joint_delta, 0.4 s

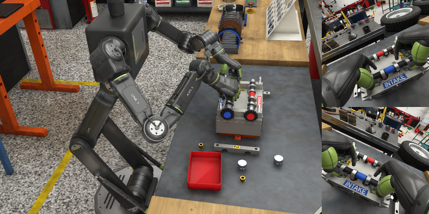R joints 41 27 -46 118 28 -85 63, 479 -47 145, 2 31 -95, 100 2 3, 19, tips 15 23 124, 15 70 125, 7 44 74, -10 40 66, -21 40 59. L joints 41 28 -46 119 28 -85 63, 478 48 149, 3 -32 -95, -100 2 -4, 18, tips 15 -24 124, 15 -70 125, 6 -43 74, -10 -40 66, -21 -40 59. Torso joints 463. Base. Camera 560 -1371 1026, -23 79 -57, 97 22 -7

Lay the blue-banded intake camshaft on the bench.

R479502492492479523502488t501512498i501488498m500500500r500500499l500501499 L479504495489487527497482t501484496i502517496m500500499r500500499l500500499 B500500500
